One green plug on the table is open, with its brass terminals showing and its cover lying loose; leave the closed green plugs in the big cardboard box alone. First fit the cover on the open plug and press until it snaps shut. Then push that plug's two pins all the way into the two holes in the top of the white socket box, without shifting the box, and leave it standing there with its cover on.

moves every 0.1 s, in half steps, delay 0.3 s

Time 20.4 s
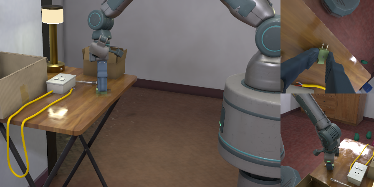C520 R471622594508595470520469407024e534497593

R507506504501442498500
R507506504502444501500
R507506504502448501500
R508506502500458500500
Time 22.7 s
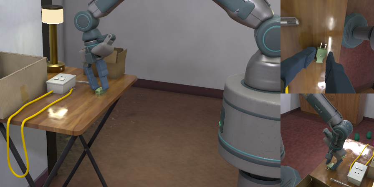C520 R473620596529595489581469451032e530502587

R503488497571490477500
R503494497573488477500
R501498496573488479500
R499502496570488480500
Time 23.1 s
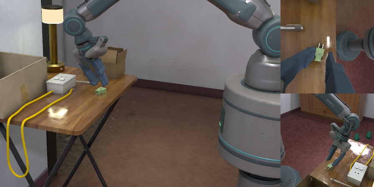C520 R473615595542587525580477445032e525506575

R501502496565486483500
R501502496551488488500
R502500499536492491500
R502498501518496495500
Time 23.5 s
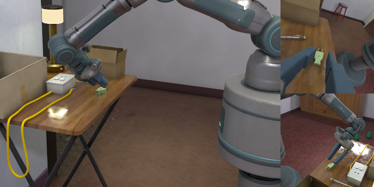C520 R472615595549558565582493444032e518522560

hold
hold
hold
hold
